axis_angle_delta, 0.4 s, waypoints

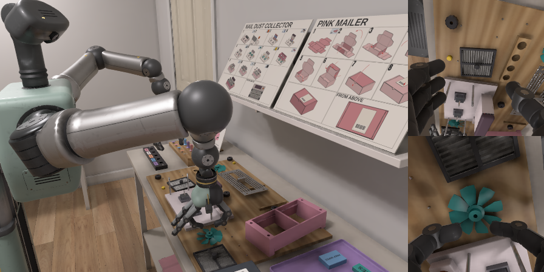R 448 -185 49, 1 1 -100, -96 27 -1, 30, tips 0 -25 129, 23 102 129, 0 23 131, -23 103 129. L 469 244 171, 2 -23 -97, 100 10 0, 75, tips 0 47 145, 23 -45 147, 0 -46 147, -23 -46 147. Base. Camera 145 -936 614, 35 88 -32, 92 -38 -4

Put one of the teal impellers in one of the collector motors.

right position: 0.0 -0.1 0.0; rotation: 0.97 0.23 0.08 0.1; gripper: 2.9; thumb: 0.0 0.0 0.0; index: 0.0 0.0 0.0; middle: 0.0 0.0 0.0; ring: 0.0 0.0 0.0
left position: 0.2 1.3 0.4; rotation: -0.08 -0.02 -1.00 6.3; gripper: 7.6; thumb: 0.0 0.0 0.0; index: 0.0 0.0 0.0; middle: 0.0 0.0 0.0; ring: 0.0 0.0 0.0
base: 0.0 0.0 0.0
